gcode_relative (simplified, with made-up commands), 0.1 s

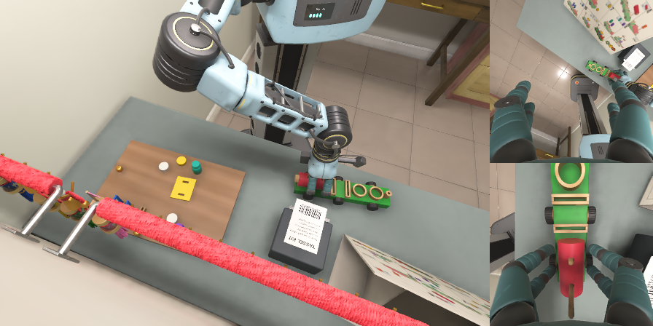R 431 -89 829, 6 11 -99, 92 -40 1, 48, tips 19 -32 131, 19 32 131, -19 32 130, -19 -32 131. L 539 206 1261, 0 0 -100, 0 -100 0, 112, tips 19 66 131, 19 -66 131, -19 -66 131, -19 66 131. Base. Camera 694 -369 1463, -49 14 -86, 23 97 3

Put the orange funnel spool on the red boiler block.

T1 G91 G1 X0.0 Y-0.1 Z3.0 A0.0 B0.0 C0.0 S47.9
